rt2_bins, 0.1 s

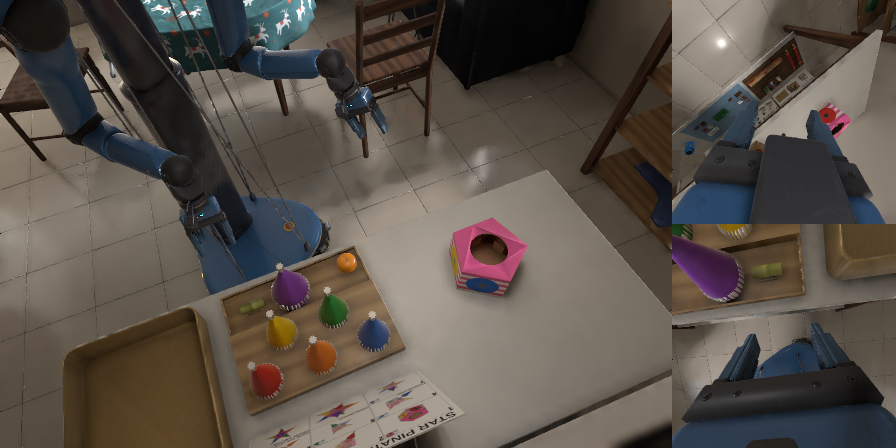R 326 -232 137, 36 -19 -91, -46 -89 0, 72. L 455 281 187, 50 9 -86, 82 27 50, 70. Base. Camera 998 -424 1094, -40 37 -84, 78 62 -10

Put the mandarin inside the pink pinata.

0 128 128 128 128 128 128 60 128 128 128 128 128 128 65 142 148 122
